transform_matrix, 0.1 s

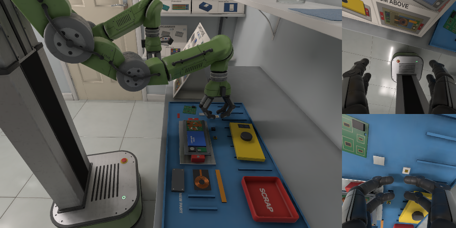R 577 -165 28, 0 -21 -98, 100 -2 1, 18, tips 19 -17 130, 18 17 130, -18 17 131, -18 -17 131. L 372 122 125, 0 0 -100, 0 -100 0, 126, tips 18 74 147, 18 -74 147, -18 -74 147, -18 74 147. Base. Camera 288 -692 465, 16 79 -59, 98 -20 0
right matrix: 0.025 1.000 0.004 0.577 0.978 -0.024 -0.206 -0.165 -0.206 0.009 -0.979 0.028; gripper: 0.018; thumb: 0.019 -0.017 0.130; index: 0.018 0.017 0.130; middle: -0.018 0.017 0.131; ring: -0.018 -0.017 0.131
left matrix: 1.000 0.000 -0.003 0.372 0.000 -1.000 0.000 0.122 -0.003 0.000 -1.000 0.125; gripper: 0.126; thumb: 0.018 0.074 0.147; index: 0.018 -0.074 0.147; middle: -0.018 -0.074 0.147; ring: -0.018 0.074 0.147
base: 0.000 0.000 0.000

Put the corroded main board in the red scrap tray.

right matrix: -0.304 0.950 0.068 0.551 0.929 0.311 -0.201 -0.172 -0.212 0.003 -0.977 0.039; index: 0.018 0.017 0.131; middle: -0.018 0.018 0.131
left matrix: 1.000 0.000 -0.001 0.372 0.000 -1.000 0.001 0.122 -0.001 -0.001 -1.000 0.125
